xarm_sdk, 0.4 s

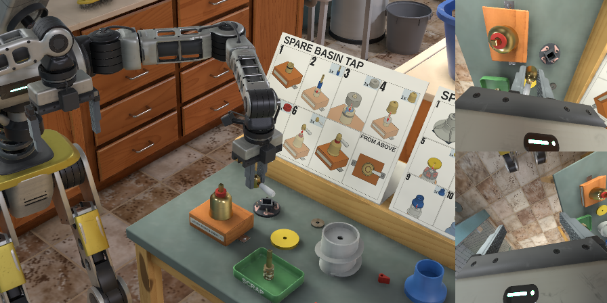R 341 -6 341, 0 0 -100, 0 100 0, 110. L 436 387 127, -5 0 -100, -7 100 0, 23. Base. Camera 1459 -408 1052, -69 48 -55, 57 82 0
right.set_servo_cartesian([341.2, -6.2, 341.0, 180.0, 0.0, 180.0])
right.set_gripper_position(850)
left.set_servo_cartesian([436.0, 387.2, 126.9, 179.8, -3.0, -176.2])
left.set_gripper_position(174)
base.move(0.0, 0.0, 0.0)

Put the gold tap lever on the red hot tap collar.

right.set_servo_cartesian([341.1, -6.2, 341.2, 179.9, 0.0, 180.0])
left.set_servo_cartesian([407.3, 332.8, 151.4, 180.2, -1.3, -170.1])
left.set_gripper_position(3)
